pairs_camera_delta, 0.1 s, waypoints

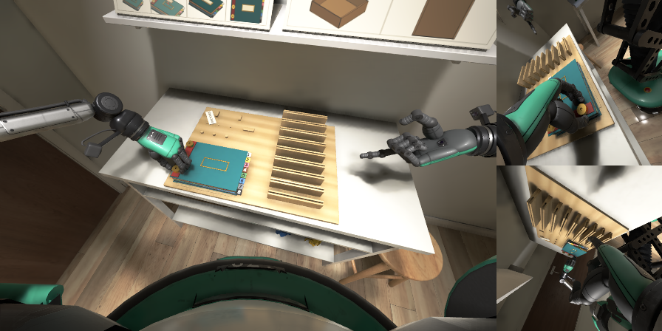R 315 -83 400, -90 -43 -4, -31 58 76, 56, tips 17 21 106, 26 143 97, 6 40 64, -10 38 59, -21 38 54. L -224 6 549, 0 56 83, -98 -15 10, 28, tips 15 -25 124, 24 -68 125, 7 -68 125, -9 -40 65, -21 -39 59. Base. Head 1 52. Camera 526, 0 -55 -83

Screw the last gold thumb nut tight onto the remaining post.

R: rotation rx=-0.5 ry=+0.3 rz=+0.3 grip=-1 index index_x=+0 index_y=-1 index_z=+0 middle middle_x=+0 middle_y=+1 middle_z=+1 ring ring_x=+0 ring_y=+0 ring_z=+0 little little_x=+0 little_y=+0 little_z=+0 | L: position x=+0 y=+0 z=+0 rotation rx=-0.2 ry=-0.6 rz=-0.7 grip=-7 thumb thumb_x=+0 thumb_y=-5 thumb_z=+0 index index_x=+0 index_y=+5 index_z=+0 middle middle_x=+0 middle_y=+5 middle_z=+0 ring ring_x=+0 ring_y=+0 ring_z=-1 little little_x=+0 little_y=-1 little_z=-1 | base forward=+0 left=+0 turn_left=+0.0 | head pan=+0.7 tilt=-1.0
